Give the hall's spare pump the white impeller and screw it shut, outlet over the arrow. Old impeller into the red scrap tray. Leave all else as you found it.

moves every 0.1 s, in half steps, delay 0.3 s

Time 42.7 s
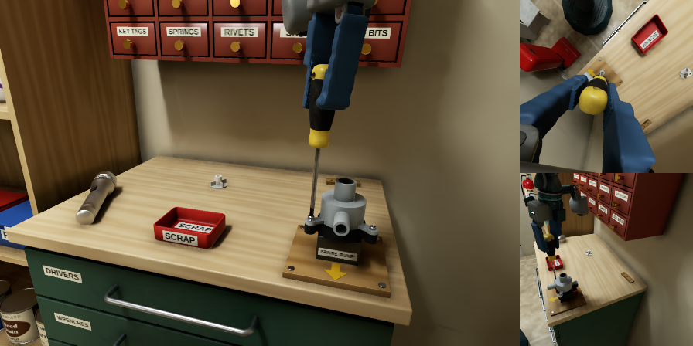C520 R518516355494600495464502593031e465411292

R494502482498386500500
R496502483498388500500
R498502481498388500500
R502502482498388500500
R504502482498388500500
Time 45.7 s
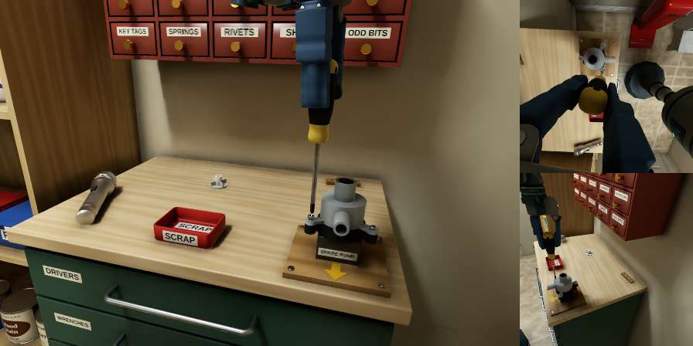C520 R517515348508600498442503418031e458404285

R495498511502612500500
R499496512502612500500
R502496509500610500500
R506496510500610500500
R506496508500612498500
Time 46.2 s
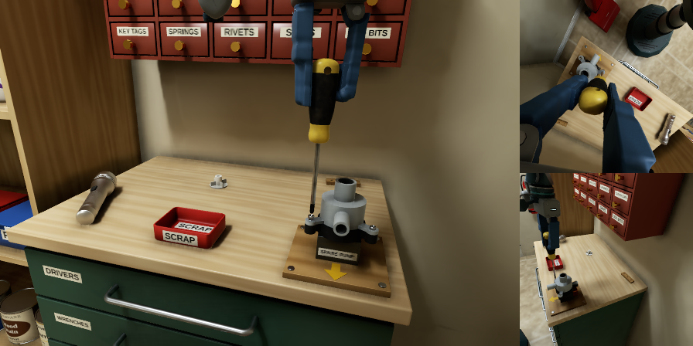C520 R516515352502600492402503517031e461407290

R509498506500612498500
R509498504502612498500
R512496501502612500500
R513496497500612500500
R512496494500612500500
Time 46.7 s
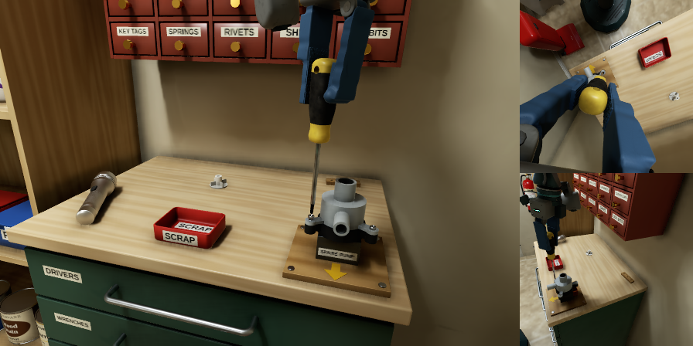C520 R518515354495600494463503593031e465410292

R510498492498612498500
R509496490500612498500
R507496489500610500500
R507496487500608500500
R505496487498592500500
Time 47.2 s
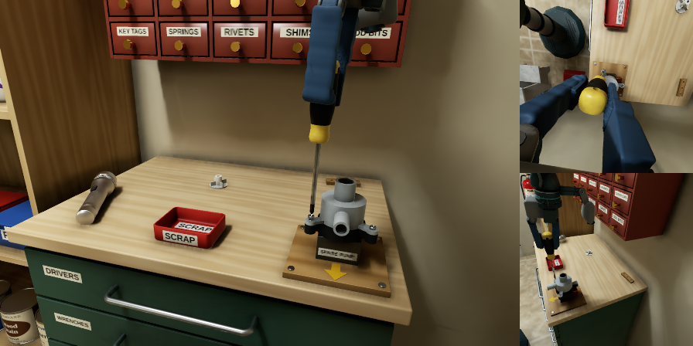C520 R522515354493600502561503579031e466410289

R500496490498568500500
R497496493500538500500
hold
hold
hold
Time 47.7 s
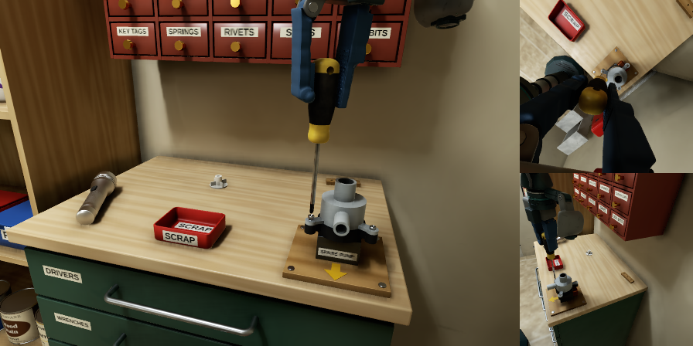C520 R523515351495600506598503521031e466408287

R498498498500500500500
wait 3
R498498498
R498502498
R498506498
R496506499500494500500
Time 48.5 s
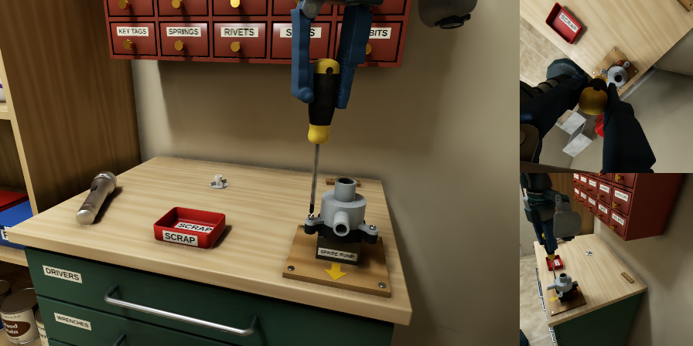C520 R523515351496600506598503519031e466408286

R495504503500456500500
R494502507500414500500
R492502508500392500500
R488502508500386500500
R487500505500386500500
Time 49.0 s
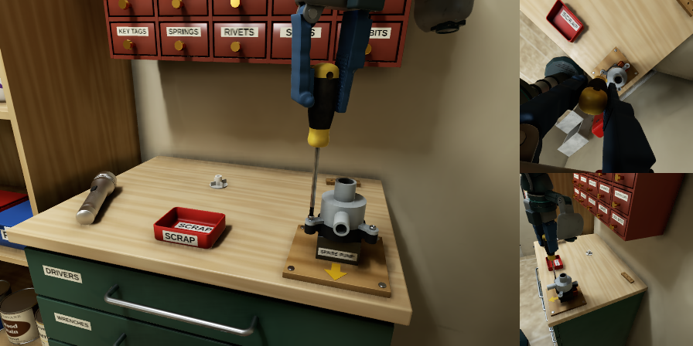C520 R523516352494600505592503539031e467409288

R485500501500388500500
R484500498500388500500
R482500496500386500500
R483500494500386500500
R485500493500388500500
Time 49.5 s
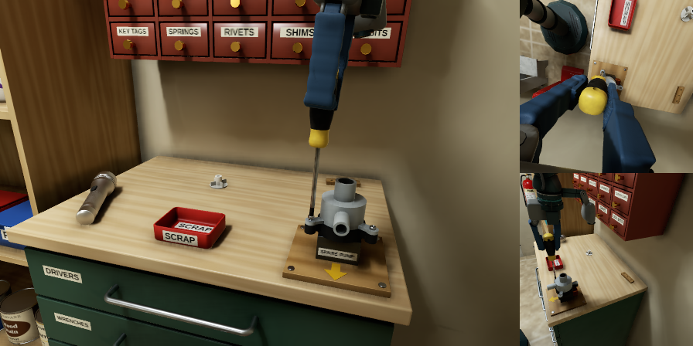C520 R521516355493600498525503597031e467411292

R486500489500388500500
R489500487500388500500
R491500484500388500500
R493500484498388500500
R496500483498388500500
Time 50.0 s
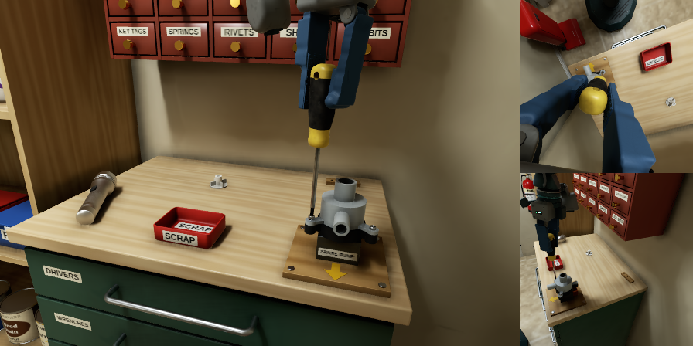C520 R517516354499600493423503564031e462409292

R498500483500388500500
R502500482500388500500
R504500482500388500500
R506500485498388500500
R507500487498388500500
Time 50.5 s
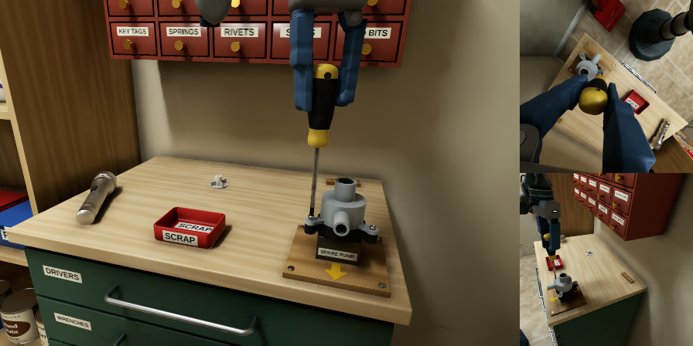C520 R516516351505600494403503477031e460406289

R510500490500388500500
R512500492500388500500
R512500494500388498500
R511500498500392498500
R508500500500410498500
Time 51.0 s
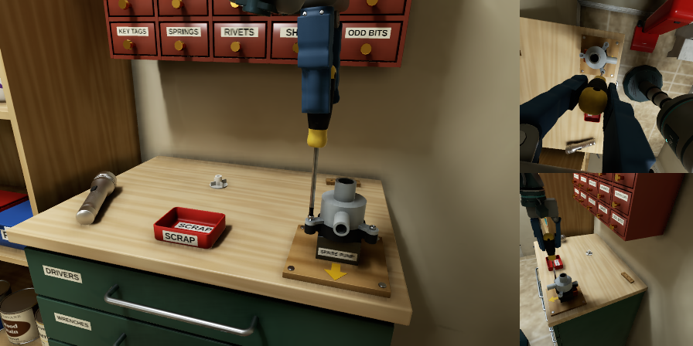C520 R518516348507600501470504405031e459404285

R506500501500432498500
R502500498500462498500
R500500498500486500500
hold
hold
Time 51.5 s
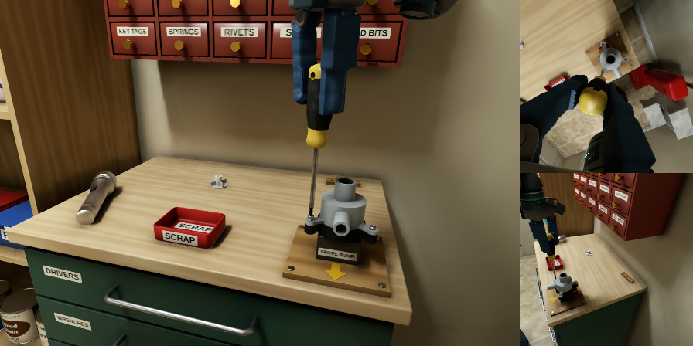C520 R521516348504600507557503418031e461404284

hold
R498492498
R498484498500510502500
R491484502500548502500
R483492504500588500500
R478496507500608500500
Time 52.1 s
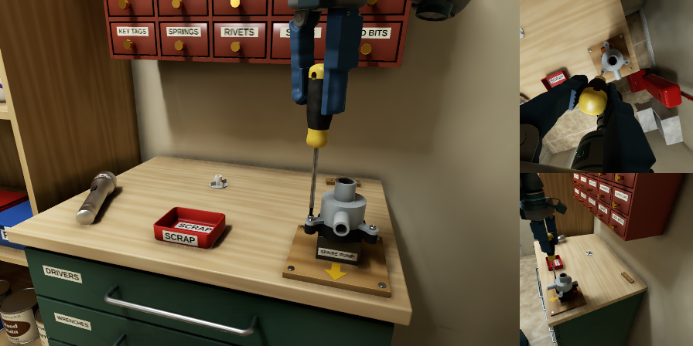C520 R521516348503600507559503419031e461404284

R479496510502610500500
R483498512504612501500
R482498514506612501500
R486498517505612503500
R489496520505612503500
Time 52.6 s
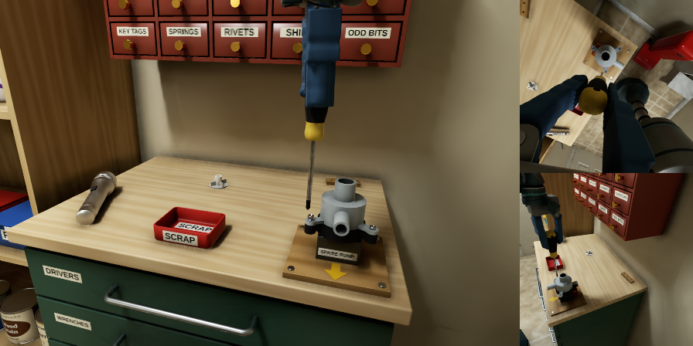C520 R518515350506600503489504401031e459404285

R493498523505612505500
R495498523505612505500
R499498522507614506500
R505496522507614506500
R510496521507612506500
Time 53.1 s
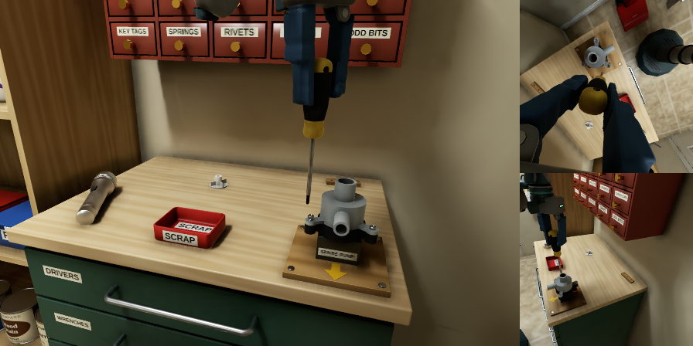C520 R515515356507600501409506458031e458406289

R514496520506612508500
R517496516506612508500
R521496515506612508500
R522496511506612510500
R524496510506612510500
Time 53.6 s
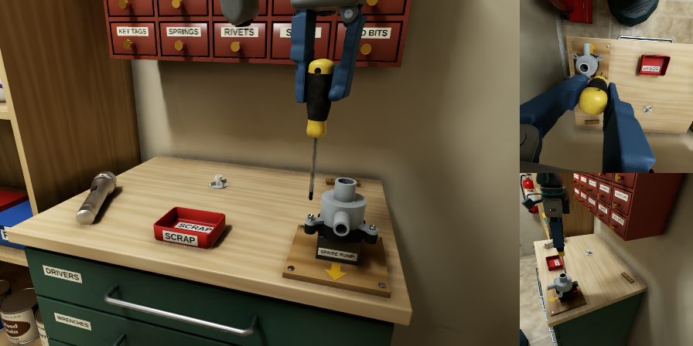C520 R517515362501600501418500557031e462410293

R528496504506612510500
R529498500506612510500
R528498496506612512500
R527496492503612513500
R525496489503612513500
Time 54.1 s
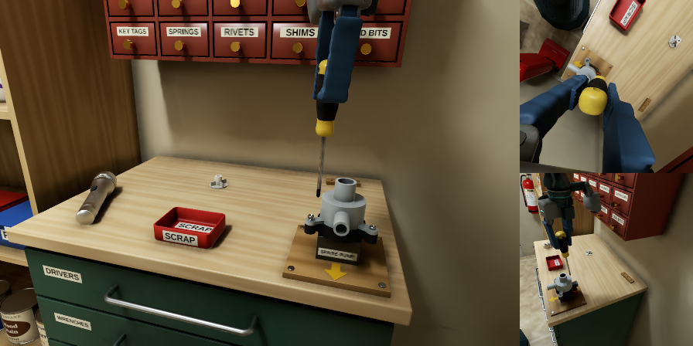C520 R524515365496600508507493599031e468413294

R524498487504612511500
R520498484504612511500
R518498484501610513500
R515498481501610513500
R513500480501608513500
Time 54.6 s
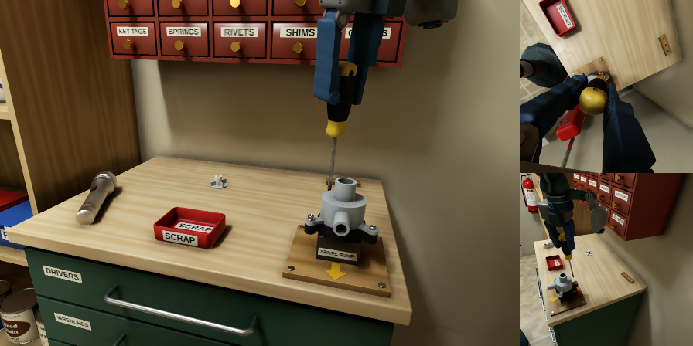C520 R531515364497599516589496545031e471414291

R506498481502592511500
R503498486502570509500
R500496492501538504500
hold
R498496498500502500500
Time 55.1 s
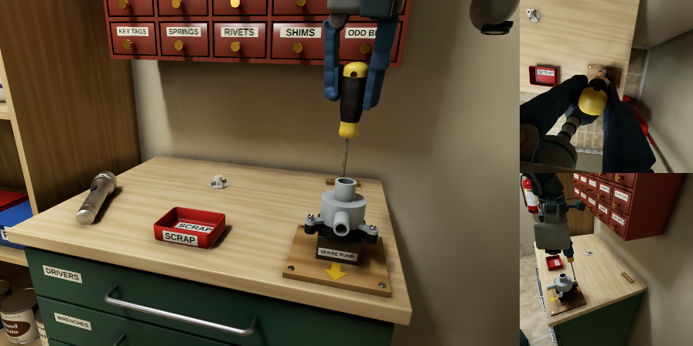C520 R535516360503598518588506452031e470412288

hold
hold
hold
R497500495
R498504498
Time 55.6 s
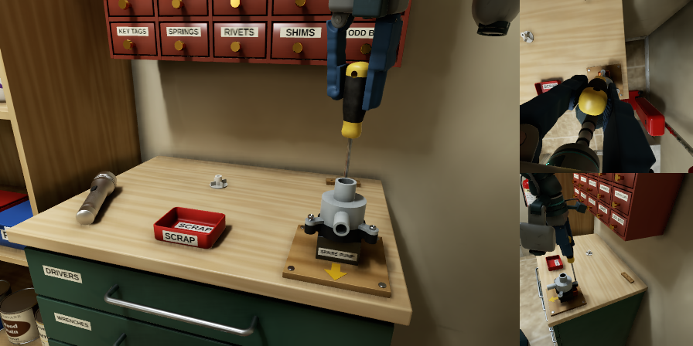C520 R536516359504598518578508438031e470411288

R498506498
R498506498500492498500
R500502502499454494500
R503500507496410489500
R502500511495386487500
R499500512497382487500
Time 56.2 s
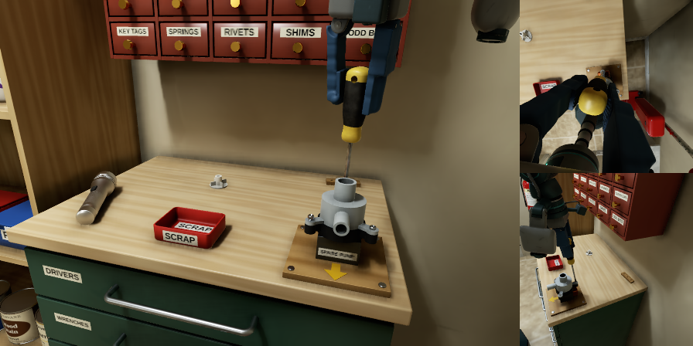C520 R536517359504598518579508439031e471412288

R493498511497382487500
R490498510497382485500
R486498509497382485500
R486498507497382487500
R485500505496382489500
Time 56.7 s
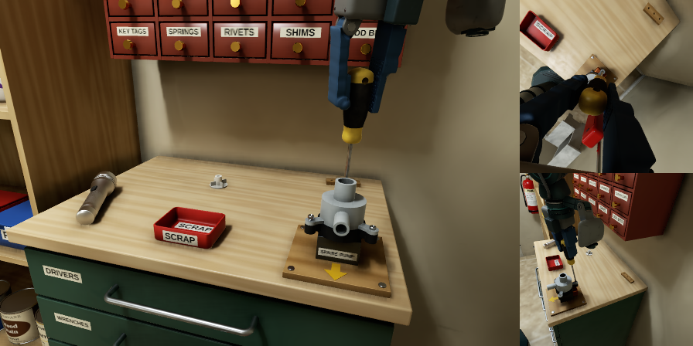C520 R537517362498599516595497530031e474416292

R484500500496384489500
R480500497495384487500
R481500494495382487500
R484500490494382488500
R486502489494382488500
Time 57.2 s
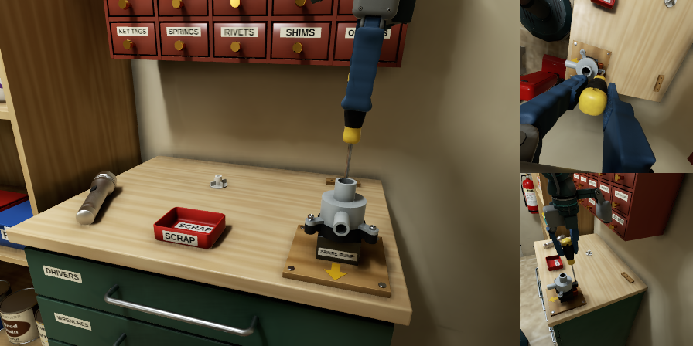C520 R534517365498599510518491598031e473417295

R487502487493382486500
R487502485493382486500
R492502482493384486500
R496502481495384487500
R501502480495382487500
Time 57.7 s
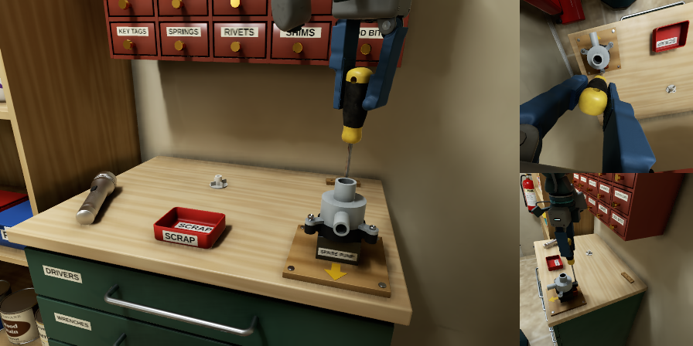C520 R530517363504600506415500553031e468414294

R502502482493382486500
R506502485493384484500
R507500485493384484500
R511500488493382484500
R512500491495382485500
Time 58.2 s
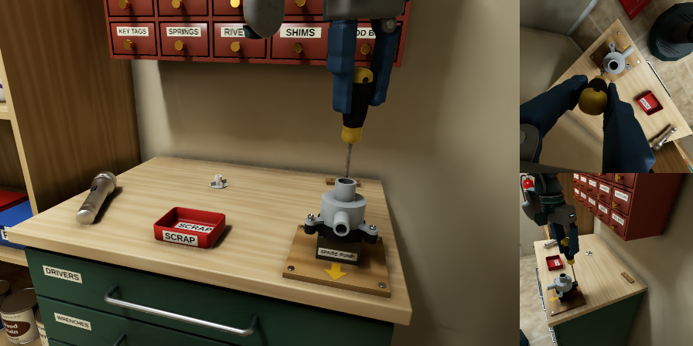C520 R529518360508599510409511460031e466411291

R514500493496384483500
R513500497496388483500
R510498500497404485500
R508498502498428489500
R504500501499460494500
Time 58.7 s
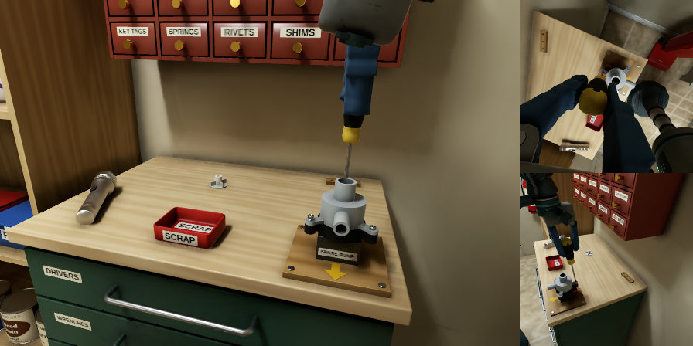C520 R533518357507598516505516401031e468410288

hold
hold
hold
hold
R498490498
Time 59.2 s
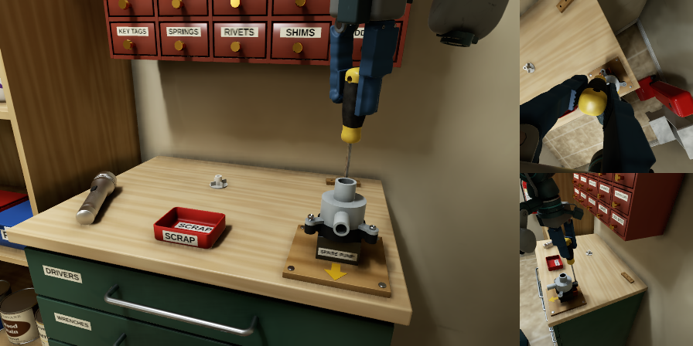C520 R535518358506598517548512413031e469411288

R497484497500508502500
R493484496501546506500
R487490495502588511500
R484494496503608513500
R484496498503610513500
R485498501503610513500
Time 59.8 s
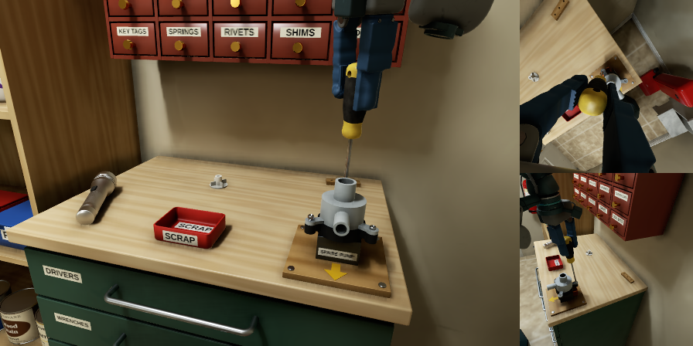C520 R533516358507599515517514402031e468410287

R485496505503610513500
R486496507505610513500
R488496508505610513500
R492496508505610513500
R495494511503610513500
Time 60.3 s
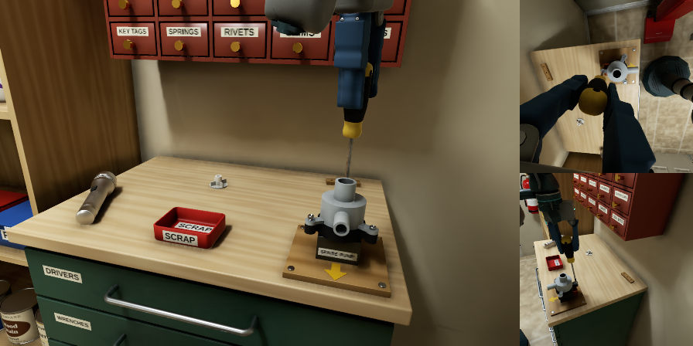C520 R530516359509599511432514428031e466409289

R497496512503612513500
R499494512505612513500
R502494511505610513500
R505494507505610513500
R509496506503612513500
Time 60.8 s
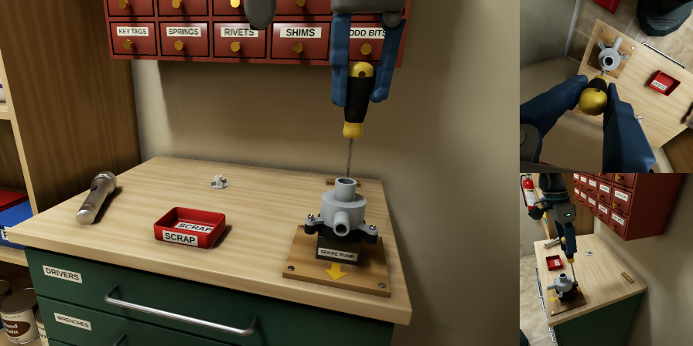C520 R529516362506600506402504520031e467412292

R511494507504612511500
R510496502504610511500
R510496500506610512500
R511496498505612513500
R513496495503612513500
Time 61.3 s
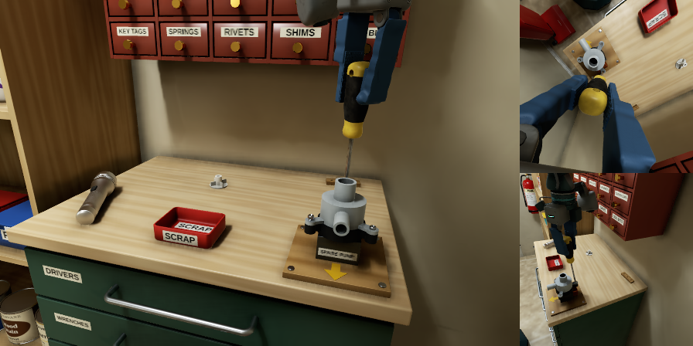C520 R532515365500600507466494594031e470415295

R512496492503610513500
R509498490504610511500
R507496487504610511500
R506496485503608513500
R503498486502590511500
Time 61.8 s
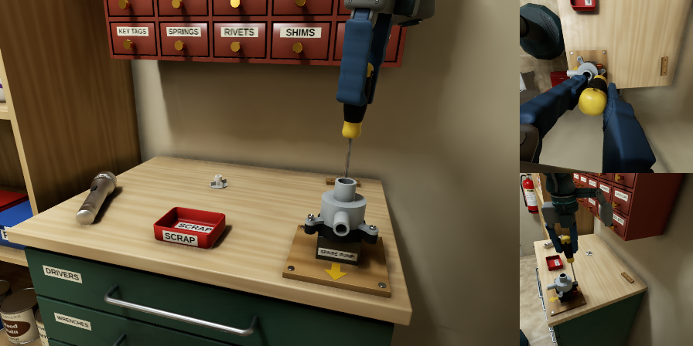C520 R535515364497599512563492577031e473417294

R501498488500568508500
R497498493499538504500
R497496495500514502500
hold
R498496498
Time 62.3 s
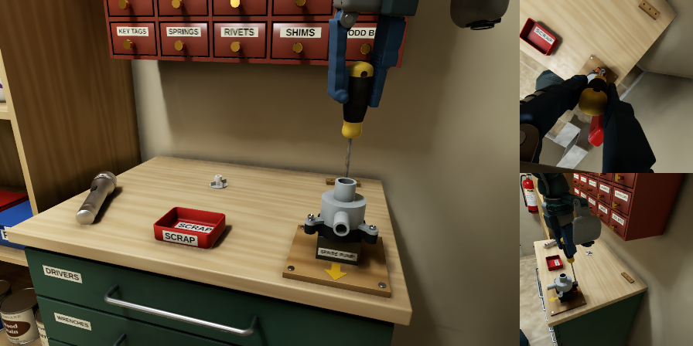C520 R537515361500599515600499506031e473414291

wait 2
R498500498
R498504498
R498508498502502500500
R498508500500494498500
R497502503499456494500
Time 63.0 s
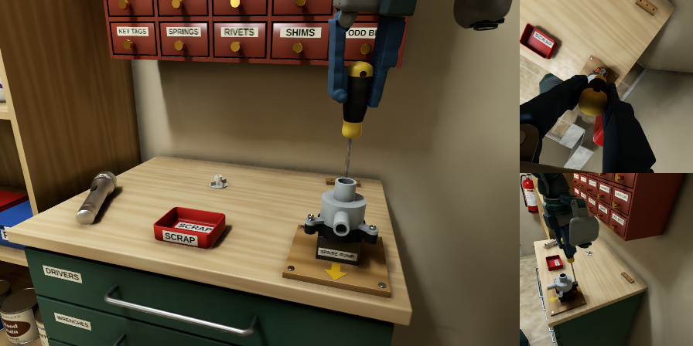C520 R537515362499599515600500506031e473414291

R494500507498414489500
R491500510497392487500
R490500508497388487500
R486498507497388487500
R485500503497388487500
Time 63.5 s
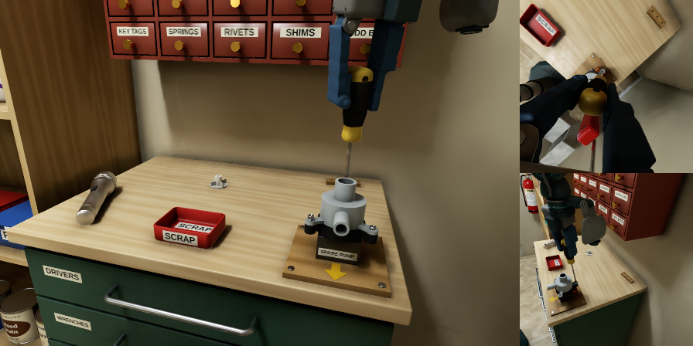C520 R536517363499599515593496535031e474416292

R484500500497388487500
R484500498497388487500
R484500496496388489500
R483500492494390488500
R484502490495390487500
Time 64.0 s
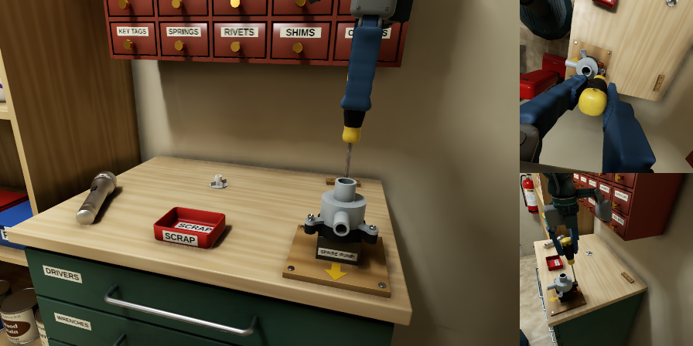C520 R533517365499600510517491598031e472417295

R485502486497388487500
R489502485494388488500
R491502484494390488500
R494502482495390487500
R498502481495390487500
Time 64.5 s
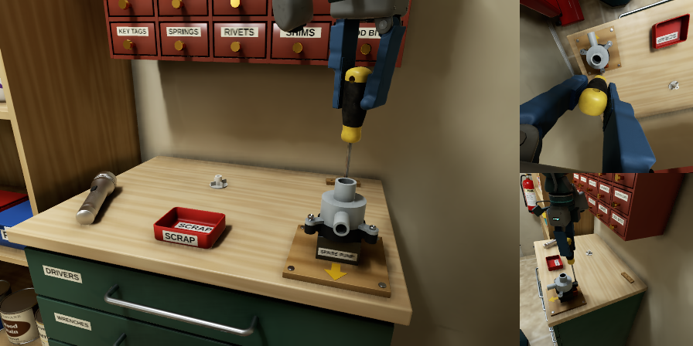C520 R530517364504600507418499558031e468414294

R502502482495390487500
R504502482495390487500
R506500485495388487500
R507500485493388484500
R510500490495390485500
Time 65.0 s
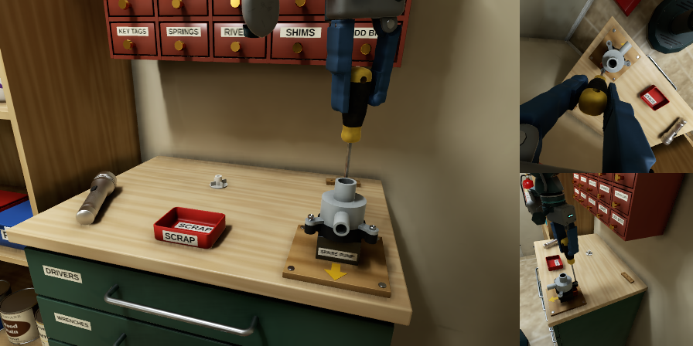C520 R529517360507599510408511461031e466410290

R512500491495390485500
R513500495495390485500
R513500497495394485500
R510498500497410487500
R508498500498432489500
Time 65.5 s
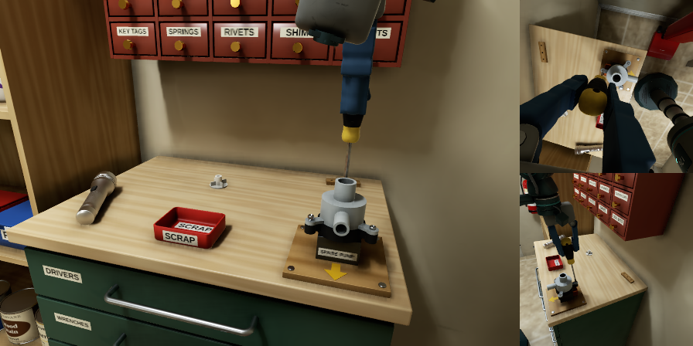C520 R532518358507599515477516404031e467410288

R504500499499462494500
R500500498
hold
hold
hold
